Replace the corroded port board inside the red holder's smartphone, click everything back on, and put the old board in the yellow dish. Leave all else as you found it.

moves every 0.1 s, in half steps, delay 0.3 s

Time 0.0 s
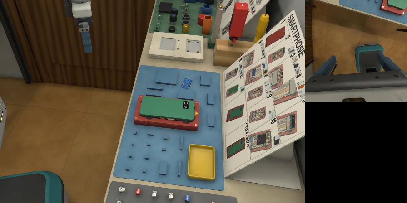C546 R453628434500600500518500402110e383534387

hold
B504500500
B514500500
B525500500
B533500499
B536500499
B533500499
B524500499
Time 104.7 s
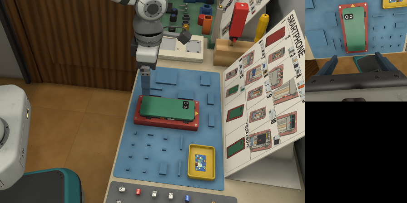C546 R497635399500600500485500401100e415536382

hold
hold
hold
hold
hold
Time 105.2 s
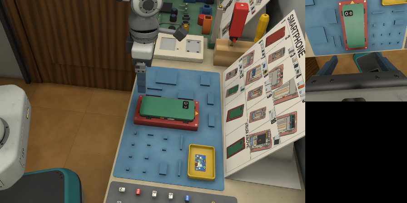C546 R496635399500600500485500401100e414536382

hold
hold
hold
hold
hold
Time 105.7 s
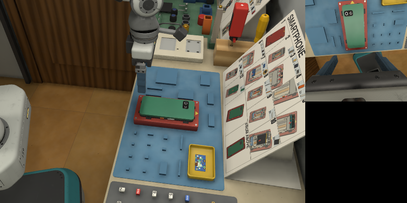C546 R496635399500600500485500401100e415536382

done
